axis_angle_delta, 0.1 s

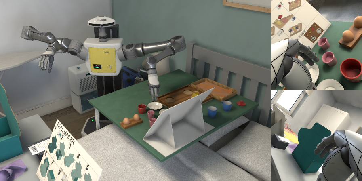R 497 -302 262, 58 -1 -81, 81 -2 58, 69, tips 12 8 134, 25 94 136, 7 93 135, -11 94 131. L 547 420 109, 0 1 -100, -95 -31 0, 80, tips 11 -3 134, 25 -100 136, 7 -99 136, -11 -43 71. Base. Camera 2108 469 978, -88 -9 -47, -10 100 -1

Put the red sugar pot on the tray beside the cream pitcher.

right position: 0.0 0.0 0.0; rotation: 0.96 0.06 0.28 0.1; thumb: 0.0 0.0 0.0; index: 0.0 0.0 0.0; middle: 0.0 0.0 0.0; ring: 0.0 0.0 0.0
left position: 1.5 -3.3 -0.5; rotation: -0.05 -0.01 -1.00 5.7; thumb: 0.0 0.0 0.0; index: 0.0 0.0 0.0; middle: 0.0 0.0 0.0; ring: 0.0 0.0 0.0
base: 0.0 0.0 0.0
